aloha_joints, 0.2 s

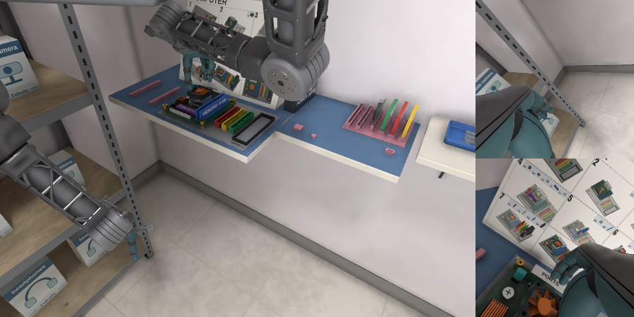R joints 20 13 -60 99 -13 -95 83, 440 -23 973, -2 1 -100, 90 -44 -2, 66, tips 15 6 124, 24 87 126, 6 87 125, -10 40 66. L joints -9 8 -83 45 -48 -63 145, 75 111 632, -1 0 -100, -88 -48 1, 96, tips 15 12 123, 21 -106 124, 4 -106 125, -13 -107 122. Torso joints 576. Camera -371 -267 1364, 76 11 -64, 15 -99 0
[-0.154, 0.132, -1.440, 0.783, -0.829, -1.102, 2.525, 1.00, 0.015, 0.012, 0.123, 0.021, -0.106, 0.124, 0.004, -0.106, 0.125, -0.013, -0.107, 0.122, 0.342, 0.222, -1.046, 1.730, -0.221, -1.657, 1.455, 0.69, 0.015, 0.006, 0.124, 0.024, 0.087, 0.126, 0.006, 0.087, 0.125, -0.010, 0.040, 0.066, 0.576]

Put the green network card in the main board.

[-0.153, 0.130, -1.440, 0.781, -0.829, -1.101, 2.525, 1.00, 0.015, 0.012, 0.123, 0.021, -0.106, 0.124, 0.004, -0.106, 0.125, -0.013, -0.107, 0.122, 0.340, 0.269, -1.033, 1.791, -0.196, -1.655, 1.415, 0.49, 0.015, 0.019, 0.124, 0.024, 0.076, 0.126, 0.006, 0.075, 0.125, -0.010, 0.040, 0.065, 0.576]
